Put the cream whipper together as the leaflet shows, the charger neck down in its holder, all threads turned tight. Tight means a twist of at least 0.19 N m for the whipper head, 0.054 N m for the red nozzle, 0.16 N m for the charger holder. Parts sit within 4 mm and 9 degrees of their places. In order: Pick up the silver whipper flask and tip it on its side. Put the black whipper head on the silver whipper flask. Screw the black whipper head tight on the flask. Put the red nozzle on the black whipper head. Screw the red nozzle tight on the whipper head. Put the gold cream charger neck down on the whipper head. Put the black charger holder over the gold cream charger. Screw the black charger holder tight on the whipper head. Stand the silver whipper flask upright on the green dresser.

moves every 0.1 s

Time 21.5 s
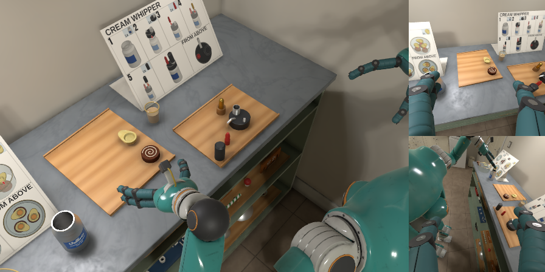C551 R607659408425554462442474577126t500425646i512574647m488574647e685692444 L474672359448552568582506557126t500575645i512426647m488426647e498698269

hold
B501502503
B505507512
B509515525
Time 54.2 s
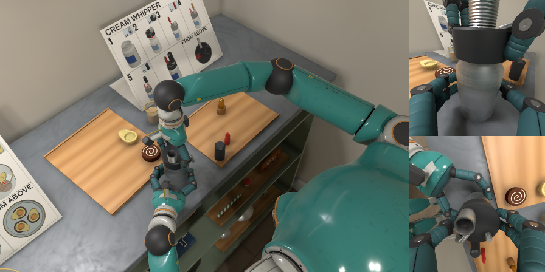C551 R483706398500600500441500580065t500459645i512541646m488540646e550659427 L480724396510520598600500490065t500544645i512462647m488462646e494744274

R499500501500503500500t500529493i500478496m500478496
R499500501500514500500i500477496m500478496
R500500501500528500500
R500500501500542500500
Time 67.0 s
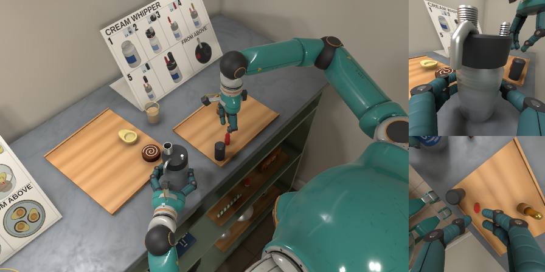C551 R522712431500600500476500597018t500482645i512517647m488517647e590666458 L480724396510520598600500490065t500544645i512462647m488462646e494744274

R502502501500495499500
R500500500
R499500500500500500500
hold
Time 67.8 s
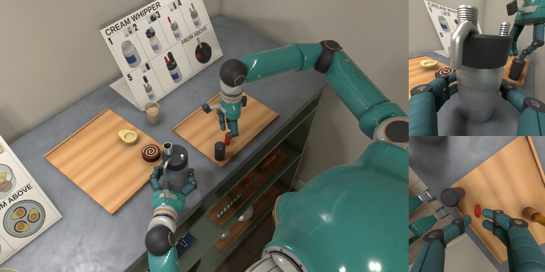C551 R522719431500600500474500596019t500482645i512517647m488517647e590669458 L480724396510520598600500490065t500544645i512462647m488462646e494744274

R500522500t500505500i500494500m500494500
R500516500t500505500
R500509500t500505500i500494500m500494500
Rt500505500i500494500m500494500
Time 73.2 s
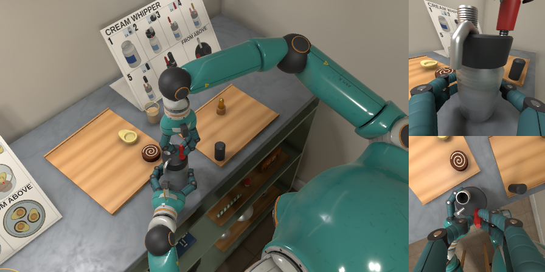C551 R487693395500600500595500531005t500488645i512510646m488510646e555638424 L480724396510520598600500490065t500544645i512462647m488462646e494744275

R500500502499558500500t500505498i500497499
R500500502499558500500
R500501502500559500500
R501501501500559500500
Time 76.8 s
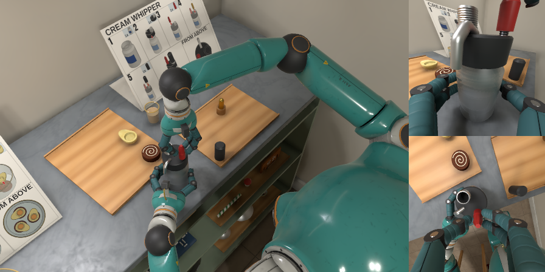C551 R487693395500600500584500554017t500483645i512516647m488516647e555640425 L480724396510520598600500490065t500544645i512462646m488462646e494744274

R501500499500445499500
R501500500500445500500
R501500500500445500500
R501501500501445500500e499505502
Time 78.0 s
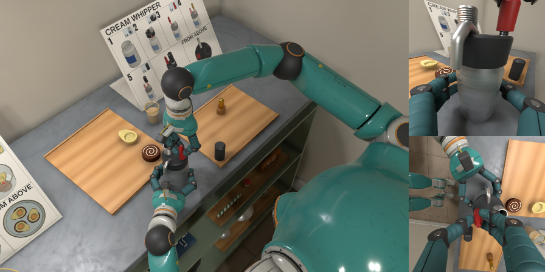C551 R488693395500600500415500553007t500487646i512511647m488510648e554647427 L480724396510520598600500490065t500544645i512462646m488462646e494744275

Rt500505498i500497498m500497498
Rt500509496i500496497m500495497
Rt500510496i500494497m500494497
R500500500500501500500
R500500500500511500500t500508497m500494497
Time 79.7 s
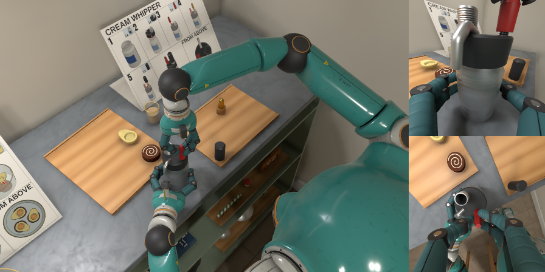C551 R487694395500600500597500525005t500488645i512510646m488509646e555638424 L480724396510520598600500490065t500544645i512462646m488462646e494744274

R500499502500559501500
R500499502499559500500
R500499501499559500500
R501499501500559500500
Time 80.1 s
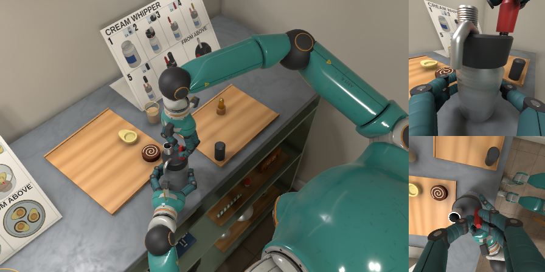C551 R487694395500600500587500450005t500488645i512510646m488510646e556634422 L480724396510520598600500490065t500544645i512462646m488462646e494744275

R501499501500559500500e503486492
R501499501500559500500
R501499500500558500500
R501499500499550501500
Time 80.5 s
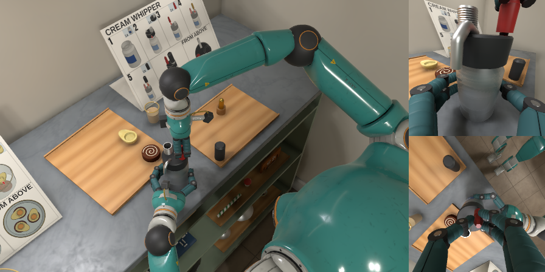C551 R488694395500600500516500401005t500488645i512510646m488510646e558629419 L480724396510520598600500490065t500544645i512462646m488462646e494744275

R501499500499539501500t500506497i500495498m500494498
R501499500500523500500t500503499i500498499m500498499
R500499500500509500500t500499500i500501500m500501500
Rt500498500i500502500m500502500
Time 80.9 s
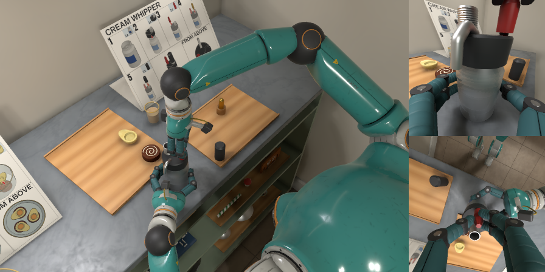C551 R488694395500600500467500405006t500488645i512511646m488511647e558627418 L480724396510520598600500490065t500544645i512462646m488462646e494744275

Rt500497500i500503500m500503500
Rt500496500i500504500m500503500
Rt500498500
R500500500500499500500
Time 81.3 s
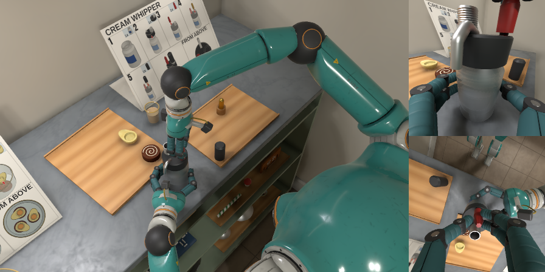C551 R488693395500600500467500405014t500484645i512515647m488514647e559627418 L480724396510520598600500490065t500544645i512462646m488462646e494744275

R500501500500490500500t500499500m500502500
R499501500500477499500i500501500m500502500
R499500500501464499500
R499500500501453500500t500499500
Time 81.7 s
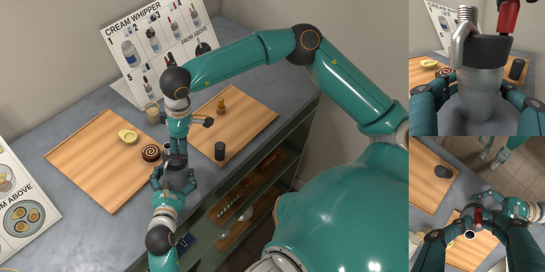C551 R488694395500600500499500400016t500483645i512516647m488516647e558629419 L480724396510520598600500490065t500544645i512462646m488462646e494744275

R499500500500447500500
R499500499500446500500
R498500499501446500500
R499501499501445500500
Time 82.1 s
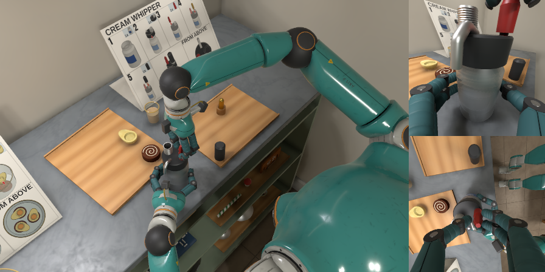C551 R487693395500600500571500430017t500483645i512516647m488516647e557634422 L480724396510520598600500490065t500544645i512462646m488462646e494744275

R499501499500445499500e498507503
R500500499500446499500
R500499499501446500500
R500501499500446500500
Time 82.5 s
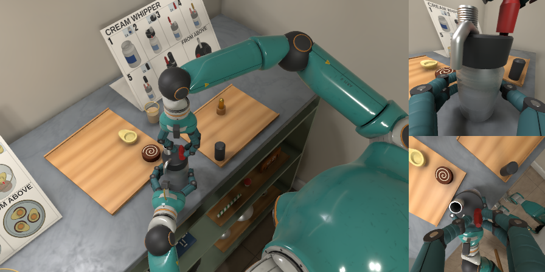C551 R487694395500600500600500504017t500482645i512516647m488516647e556637423 L480724396510520598600500490065t500544645i512462646m488462646e494744274

R500500499500445500500
R500501499500446500500
R501500499501446500500
R501500500501445500500
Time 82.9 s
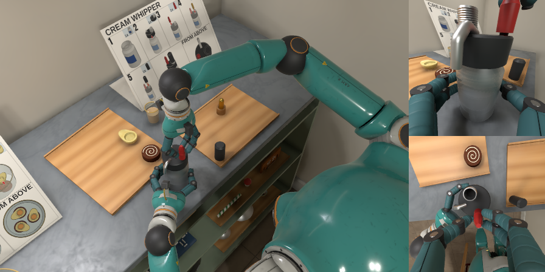C551 R487694394500600500573500568017t500482645i512516647m488516647e555641425 L480724396510520598600500490065t500544645i512462646m488462646e494744274

R501500500500445500500
R501501500500446499500
R500500500500446500500
R500500499500446500500
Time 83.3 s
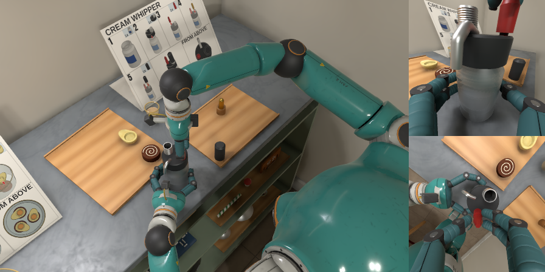C551 R488693394500600500490500599017t500482645i512516647m488516647e554645426 L480724396510520598600500490065t500544645i512462646m488462646e494744274

R501500500501446500500
R501500500501447500500t500502500i500498500m500497500
R501500501500454500500t500504500i500495500m500495500
R500501500500464500500t500504500m500495500
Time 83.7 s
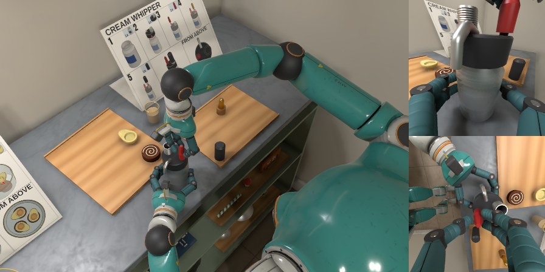C551 R488693394500600500424500565013t500484645i512515647m488514647e554647427 L480724396510520598600500490065t500544645i512462646m488462646e494744274

R500500501500479500500t500504500i500495500m500494500
R500500500t500504500i500495500m500494500
Rt500499500i500495500m500500499
Rt500502499i500498499m500497499
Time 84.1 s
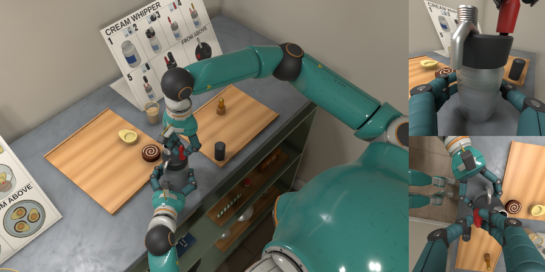C551 R488694395500600500413500549007t500487646i512510647m488510647e554648427 L480724396510520598600500490065t500544645i512462646m488462646e494744274

Rt500506498i500496498m500495498
Rt500508497i500496497m500493497
Rt500506498i500496498m500495498
R500500500500511500500t500505498e501494499
R499500500500525500500
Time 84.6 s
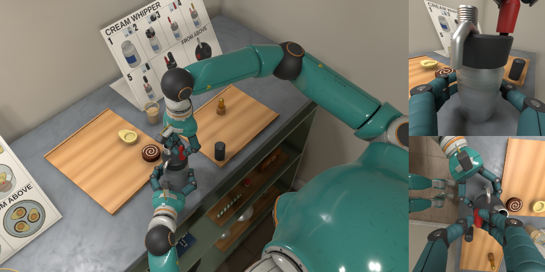C551 R488694395500600500419500559005t500488645i512510646m488510647e554647427 L480724396510520598600500490065t500544645i512462646m488462646e494744274

R499500499500540500500
R499500499500552500500
R499500500500557500500
R498500500499559500500t500506497i500495498m500494497
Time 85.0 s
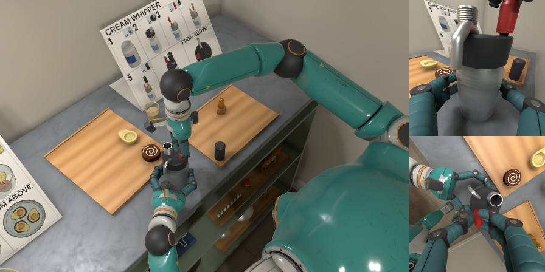C551 R488694394500600500483500599005t500488645i512510646m488510647e554645426 L480724396510520598600500490065t500544645i512462646m488462646e494744274

R498500500499560500500t500507497
R499499500500560500500m500493497
R499499501500559501500
R499499501500558501500e504489498
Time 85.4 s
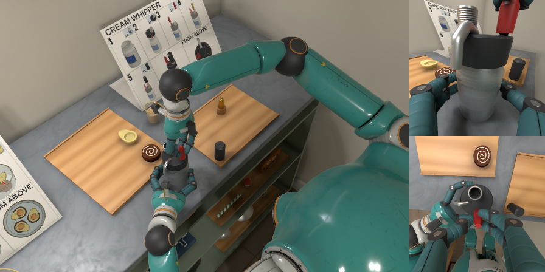C551 R487694394500600500566500575005t500488645i512510646m488510646e555642425 L480724396510520598600500490065t500544645i512462646m488462646e494744274

R499499501500559500500
R499499501499559500500
R499499501499559500500
R500499502500559500500
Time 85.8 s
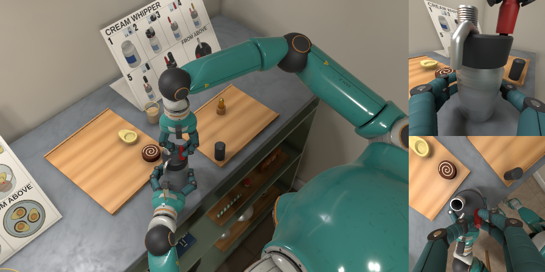C551 R487694395500600500600500497005t500488645i512510646m488510646e555638424 L480724396510520598600500490065t500544645i512462646m488462646e494744275

R500499501500560500500
R500499501500559501500e504487495
R501499501500559500500
R501499501499559500500
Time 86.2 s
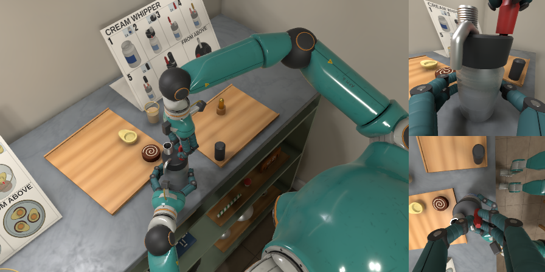C551 R487694395500600500561500421005t500488645i512510646m488510646e557633422 L480724396510520598600500490065t500544645i512462646m488462646e494744274

R501500501499559500500
R501499500500558500500
R501499500500550500500
R500499500500538501500t500506497m500495498
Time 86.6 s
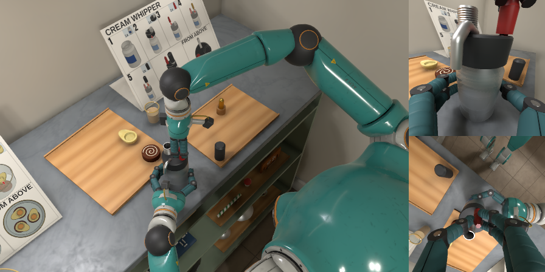C551 R488694395500600500493500400005t500488645i512510646m488510646e558629420 L480724396510520598600500490065t500544645i512462646m488462646e494744274

R500499500500523500500t500503499i500498499m500498499
R500499500500509500500t500499500i500501500m500501500
R500499500500502500500t500498500i500502500m500502500
Rt500497500i500503500m500503500
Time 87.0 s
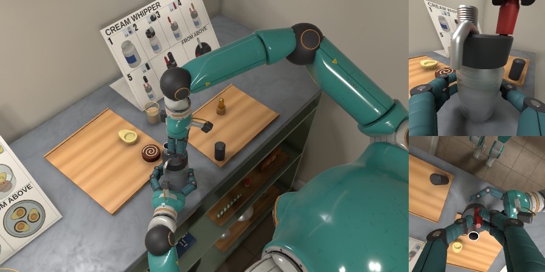C551 R488694395500600500472500404009t500486645i512512647m488512647e558628419 L480724396510520598600500490065t500544645i512462646m488462646e494744274

Rt500496500i500504500m500504500
Rt500497500m500503500
R500501500500499500500t500499500
R500501500500489500500i500502500m500502500
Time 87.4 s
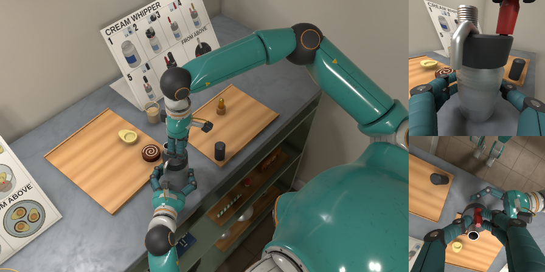C551 R488694395500600500473500404015t500483645i512515647m488515647e558628419 L480724396510520598600500490065t500544645i512462646m488462646e494744274

R499500500500476500500e498503501
R499500500500460500500t500499500
R499500500501448500500
R499500500501442500500
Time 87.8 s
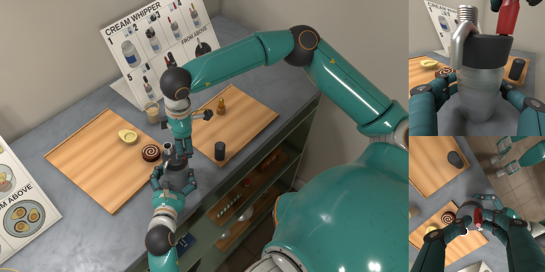C551 R487694395500600500538500407017t500482645i512516647m488516647e558631421 L480724396510520598600500490065t500544645i512462646m488462646e494744275

R499501499500441499500
R499501499500441499500
R499500499501441500500
R500500499501440500500
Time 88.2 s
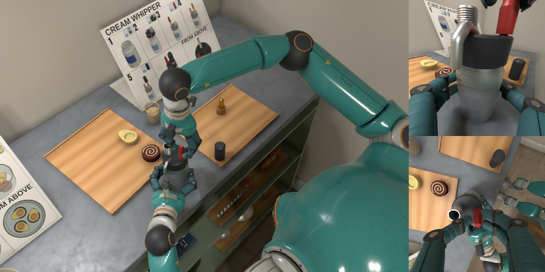C551 R487694395500600500596500471017t500482645i512516647m488516647e556636423 L480724396510520598600500490065t500544645i512462646m488462646e494744275

R500500499500440500500
R500500499500441500500e498507503
R500500499501441500500
R500500499501441500500
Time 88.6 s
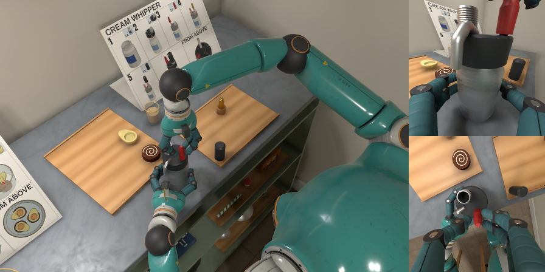C551 R487694394500600500583500556017t500482645i512516647m488516647e555640425 L480724396510520598600500490065t500544645i512462646m488462646e494744275

R500500499500441500500
R501500499500440499500
R501501500501440500500
R501501500500441500500
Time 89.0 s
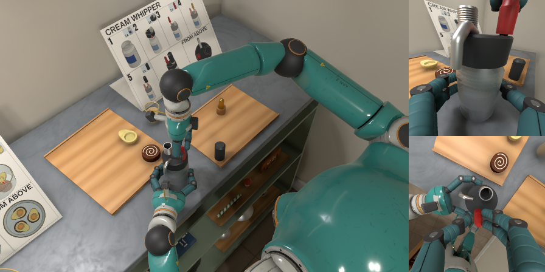C551 R488694394500600500519500598017t500482645i512516647m488516647e554644426 L480724396510520598600500490065t500544645i512462646m488462646e494744275

R501500500500441500500
R501500500501441500500
R501500500501441500500t500502500i500498500m500497500e499504501
R500500501500450499500t500504500i500495500m500495500
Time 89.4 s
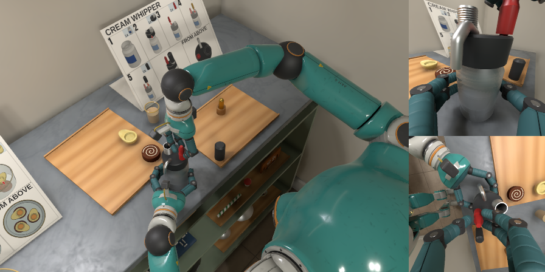C551 R488694394500600500429500571015t500483645i512515647m488515647e554647427 L480724396510520598600500490065t500544645i512462646m488462646e494744274

R500500501500461499500t500504500m500495500
R500501500500477500500t500504500i500495500m500495500
Rt500504500i500495500m500494500
R500500500500499500500t500504500i500495500m500499500
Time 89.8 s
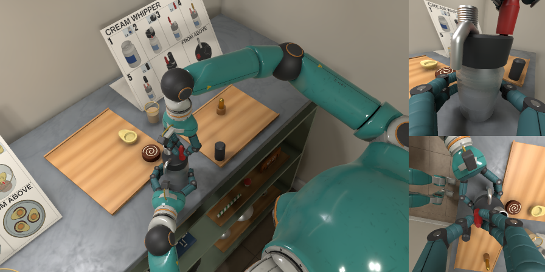C551 R488694394500600500412500548008t500487645i512511647m488511647e554648427 L480724396510520598600500490065t500544645i512462646m488462646e494744274

Rt500503499i500497499m500496498
Rt500507497i500494497m500493497
Rt500508496i500493496m500492496
R500500500500501500500t500509496i500492497m500491497
R500500500500510500500i500493497
R500500500500522500500
